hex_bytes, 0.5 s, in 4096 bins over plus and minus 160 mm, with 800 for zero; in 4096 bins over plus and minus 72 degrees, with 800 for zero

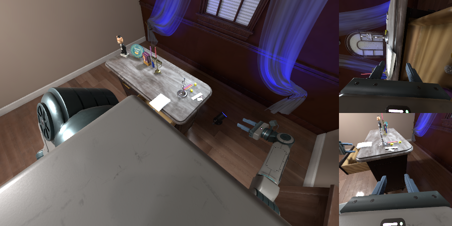R 469 673 326, -55 43 72, 80 0 60, 50. L -127 753 445, 62 20 76, -15 98 -13, 59. Camera 1614, 0 86 51, 100 0 0

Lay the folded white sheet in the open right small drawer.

8008008008008008008AE80379288384881B7E6765
